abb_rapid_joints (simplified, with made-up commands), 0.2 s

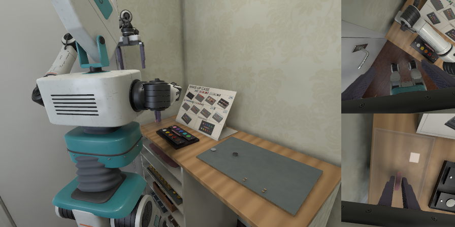R joints 78 -1 -75 43 -109 92 84, 591 -33 41, 0 0 -100, -67 -74 0, 20. L joints 135 6 -99 57 -49 111 -125, 439 37 435, 0 0 -100, 0 -100 0, 128. Torso joints 350. Base. Camera -471 -430 480, 91 26 -33, 25 -97 -7
T_ROB_R: MoveAbsJ [78.3,-0.6,-74.8,43.2,-109.2,91.8,84.0], v10, fine, tool0;
T_ROB_R: g_MoveTo 19.8;
T_ROB_L: MoveAbsJ [135.4,6.0,-98.6,56.7,-49.1,111.3,-124.8], v10, fine, tool0;
T_ROB_L: g_MoveTo 128.0;
Set_torso [350.2];
Set_base [0.0,0.0,0.0];

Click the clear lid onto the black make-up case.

T_ROB_R: MoveAbsJ [78.2,-0.6,-74.9,43.1,-109.3,91.5,84.0], v20, fine, tool0;
T_ROB_R: g_MoveTo 0.0;
